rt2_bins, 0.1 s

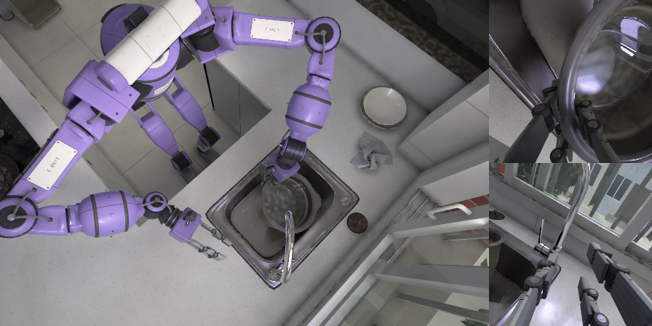R 614 -226 1018, 93 24 -28, 31 -93 21, 38. L 552 82 868, -1 -26 -96, 98 -17 4, 11. Camera 681 -185 1984, -22 20 -95, 69 72 0

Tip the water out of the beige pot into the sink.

0 120 108 132 128 124 128 179 126 124 135 123 138 139 254
